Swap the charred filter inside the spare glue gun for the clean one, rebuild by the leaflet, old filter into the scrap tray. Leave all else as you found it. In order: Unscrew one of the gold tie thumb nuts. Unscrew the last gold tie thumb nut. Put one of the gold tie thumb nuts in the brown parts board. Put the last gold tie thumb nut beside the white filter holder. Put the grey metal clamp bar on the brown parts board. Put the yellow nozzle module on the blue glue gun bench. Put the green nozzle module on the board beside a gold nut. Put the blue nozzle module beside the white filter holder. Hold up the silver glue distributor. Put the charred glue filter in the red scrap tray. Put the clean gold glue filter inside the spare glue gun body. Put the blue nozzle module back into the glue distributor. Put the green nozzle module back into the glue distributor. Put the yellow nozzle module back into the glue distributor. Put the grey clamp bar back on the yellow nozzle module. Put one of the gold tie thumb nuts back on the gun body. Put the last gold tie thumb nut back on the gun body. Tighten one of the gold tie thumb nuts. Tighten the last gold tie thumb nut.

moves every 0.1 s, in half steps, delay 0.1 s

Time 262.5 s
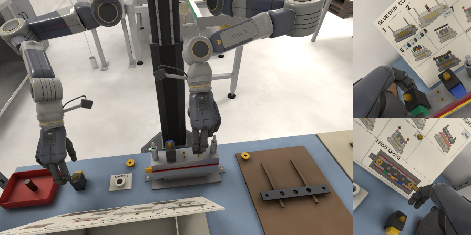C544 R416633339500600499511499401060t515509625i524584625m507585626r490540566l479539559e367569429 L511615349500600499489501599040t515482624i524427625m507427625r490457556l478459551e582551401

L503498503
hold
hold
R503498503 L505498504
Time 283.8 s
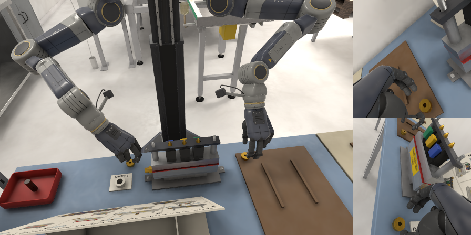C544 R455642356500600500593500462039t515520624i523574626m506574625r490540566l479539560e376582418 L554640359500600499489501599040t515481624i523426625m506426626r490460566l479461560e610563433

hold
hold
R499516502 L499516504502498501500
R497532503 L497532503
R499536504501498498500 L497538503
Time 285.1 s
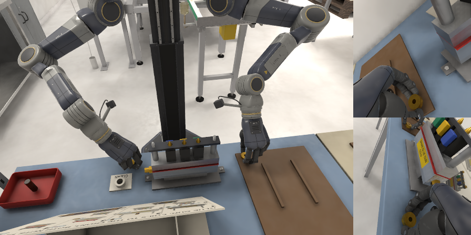C544 R455652357500600500593500463022t515527625i524564626m506565625r490540566l479539560e378588419 L553650359500600500488500599023t515473625i523435625m506436626r490460566l479461560e608571433

Rt501515496i499493497m500495497r500500498l500500498 Lt500494498i500503499m500503498l500500499
Rt503525492i498490496m499491496r500500497l501500497 Lt501484495i499506498m500507497r500500497l500500498
Rt503527491i498488496m499489496 Lt502476492i498509496m500510496l500500497
R499486502i498487496m499488496r500500497l501501497 L499486502t502482495i499508497m500508497r500500497l501500497
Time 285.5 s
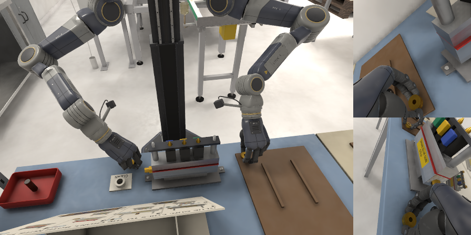C544 R455652357500600500593500463019t515529624i524562625m506564625r490540565l479539558e378588419 L553650359500600500488500599020t515472624i524436625m506438625r490460566l479461559e608571433

R499462502m500488495r500500497 L499464502i499509497m500509497r500500497e504468495
R502434501l500500498 L496436501r500500497l501499497
R507410498t501517495i498490497m500491497r500500497l500500498 L486412496t502482495r500500497
R516398494i498491497m500492497l500500498e495448472 L475402493e494438478
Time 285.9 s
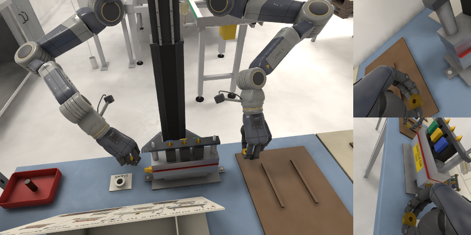C544 R455644356500600500593500463018t515530624i524562626m506564625r490540561l479540555e376584419 L553642359500600500488500599019t516471624i524436625m507438625r491460562l479461556e609565432

R528398489r500501497l500501498e503442459 L460404487t501481494i498510497m499510496r500500497l500500498e484438467
R535400485r500501497l500501498e512448456 L452408485t502479494i498511497l500500498e475446462
R538402483e518448455 L450408484t502478492m499511495e473450463
R540402482e523446454 L448408484t502476492i498512496r499499498l500499499e469452462
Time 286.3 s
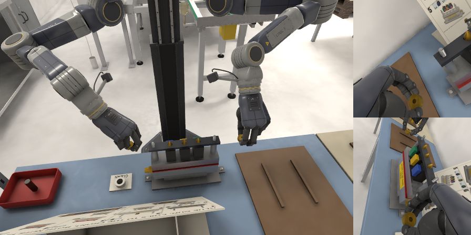C544 R461622354500600500593500463019t515529624i524562626m506564625r490541558l479541553e376572411 L545621356500600500488500599019t516471624i524436625m506438625r491460558l479460553e606552426

R542404483r500501499l500501499e529446454 L448410484i498513496m500512495e468454464
R554424476e541454447 L439426481l500499499e457464453
R574456466e559470437 L424456475r500498499l500499499e442480439
R567494469t502518494r499501499e555492449 L432492477t502476491e447498444
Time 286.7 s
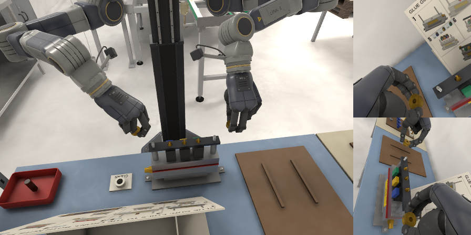C544 R471602349500600500593500463019t515529624i524562626m506564625r490542557l478542551e383561401 L533603352500600500489500599018t516471624i524437625m507439625r490459557l479459552e599542418

R538528481e532512475 L462524487e470516467
R514534495t502520493i498489496m500490496r499501499 L488532499e488520484
R503516505t502521493 L497516503
Rt502523492i498488496m500489495
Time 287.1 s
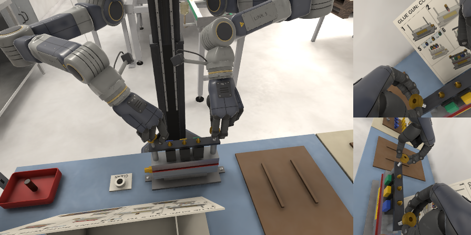C544 R481606344500600501593500463019t515529624i524562626m506564625r490542556l478542551e391561393 L523605348500600501488499599018t516471624i524436625m507438625r490458556l478459551e591543409

Rr500501500
hold
Rt502524492
Ri498488496
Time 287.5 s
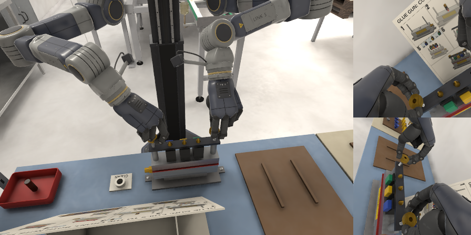C544 R481606344500600500593500463018t515529624i524562625m507564625r490543556l478542551e391561394 L523606349500600500489500599018t516470624i524436625m507438626r490458556l478459551e591543409

R499500502 L501500502
hold
hold
R499498502
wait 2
R499502504 L501502502500502500500
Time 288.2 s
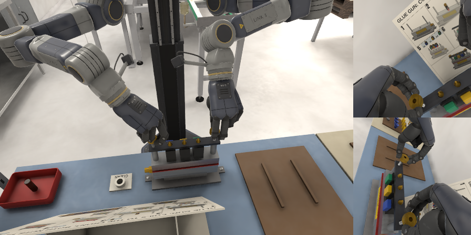C544 R480606344500600500593500463018t515529624i524562625m507564625r490543556l478542551e391561394 L523606349500600500488500599018t516470624i524436625m507438626r490458556l478459551e591544409

R499506504 L501506502
R501508504 L501508502
R501508502 L501508502498500499500
R499510502 L501508502
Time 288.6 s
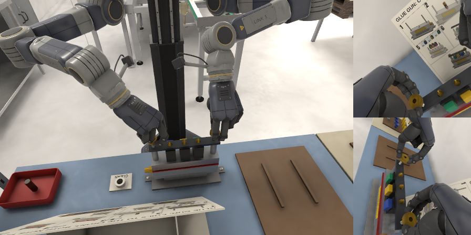C544 R480607344500600500593500463018t515529624i524562625m507564625r490543556l478542551e390562394 L523607349500600501489499599018t516470624i524436625m507438626r490458556l478459551e591545409

R499510502 L499508502
R499508502 L499510502
R499506502 L499508502
R499504502 L501504502
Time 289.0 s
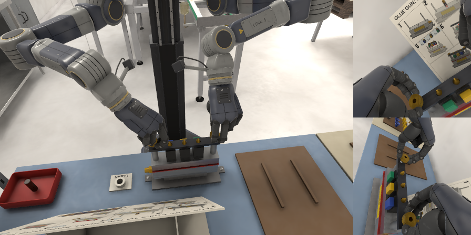C544 R480610344500600500593500463018t515529624i524562625m507564625r490543556l478542551e390563394 L524610348500600500489500599018t516471624i524436625m507438625r490458556l478459551e591546409

hold
Rt503524491
hold
R501498502499506502500 L499500502500506500500
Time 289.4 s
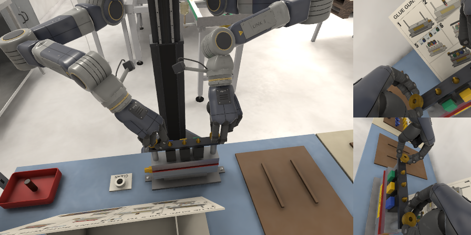C544 R480610344500600500593500463018t516529624i524562625m507564625r490543556l478542551e390564394 L524610348500600500489500599018t516471624i524437625m507439625r490458556l478459551e592546409

R501498502499534502500 L499500502500532500500e518500517
R499498502500562500500 L499498502500562500500e530490533
R499498502498572499500e503472497 L499500504502574501500
R501498502500572500500t503525491i497487495m499488495 L499500504502574501500
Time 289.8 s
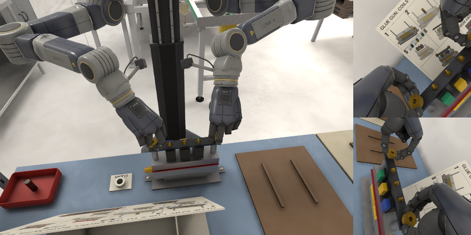C544 R480610344500600500577500436018t516530624i524562626m507564625r490543556l478542551e389559395 L524610348501600500521500598018t516471624i524437625m507439625r490458556l478459551e595545413

R499498502500572500500 L497498503499570502500
R499498502498572499500 L497498503499570502500
R500498500498572499500e546486469 L497498503500572500500e504530501
R500498500500572500500 L497498503498572499500e491584489
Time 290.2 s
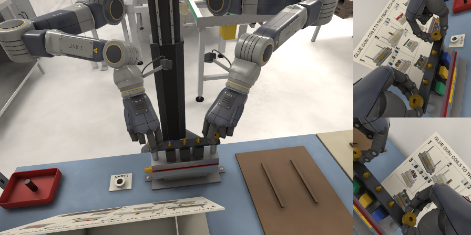C544 R480610344500600500532500405018t516530624i523562625m506564625r490543556l478542551e394556391 L523610348500600500568500573018t516471624i524436626m507439625r490458556l478459551e600551418

R499498502500574500500 L497498503498574499500e478618482
R499498502500586500500 L499498504502586501500
R499498502500598500500e594508461 L499500504501600498500
R499498502500604500500 L499500504500606500500
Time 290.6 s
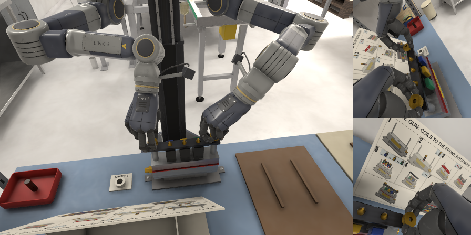C544 R480611344500600500471500404018t516529624i523562625m506564625r490543556l478542551e408554383 L523610348500600500598500520018t516471624i524436626m507439625r490458556l478459551e596568414

R499500502502604501500t502519494i499490497m500491497 L501500504500604500500t502482494i498510496m499508496
R499498502502590501500t501507498i500497499m500497499 L501498504498590499500t501494499i499503499m500503499
R499498504500562500500t500499500i500501500m500501500 L501498504499560498500t500501500i500499500m500499500
R499498502500494500500t501498500i499502500m500502500e505398504 L501498504501492498500t499502500i500498500m500498500e504498501
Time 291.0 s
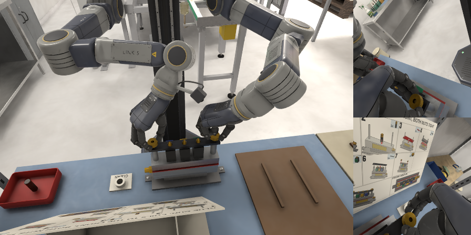C544 R480610344500600500416500446020t515528624i524562625m506564625r490543556l478542551e427559378 L523610348499600500587501451020t517472624i524436625m506438625r490458556l478459551e580567401

R501498502502426501500t501497500i499504500m500503500e453380512 L503500505501426498500t499503500i500497500m500497500e564512540
R498496508502400501500t500496500i500505500m500503500 L502498507500398500500t500504500i500496500m500496500
R500500506502394501500e406486526 L501498504500394500500t500504500m500494500r500500503l500500503
R498500501501398498500i500503500r500499502l500499501 L498500499498398499500t499501500m500495499r500501504l500501503
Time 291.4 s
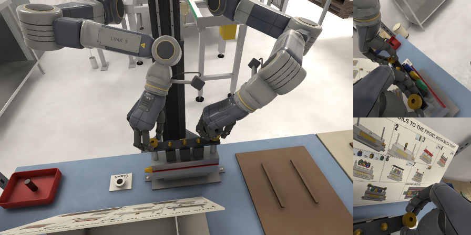C544 R481610344499600500454500411028t516525624i523567625m506568625r490543556l478542551e420544380 L524610349500600500600500501028t516475624i524432626m507433626r490458556l478459551e589569407

R498500501501404498500r500498503l501498502e411498538 L496500499498404499500r500500505l501502506e547480546
R499500502501412498500i500501500r500498504l500499502 L496498501499412502500m500500499r500500504l500501504
R499498502501416498500r500498506l501498503e434510536 L499496504499418502500m500501500r500500504l500500503
R499498502501418498500t499500500r500499505l501499505 L499498504498420501500l500500502e507470504
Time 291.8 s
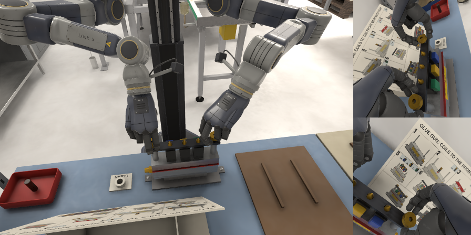C544 R480611344499600501522501402030t516524624i523569625m506569625r490541559l478540553e401543388 L523611348501600501575499566031t515476624i524431626m507429625r490458562l478460557e599565417

R499498502499422498500r500500504 L499498502498424501500
R500498500499428498500r500500502l500500503 L498498501500428500500m500501500r500501502
R500496500499430498500r500500502l500500502 L498498501500430500500l500500501
R500498500501430498500 L498498501500430500500
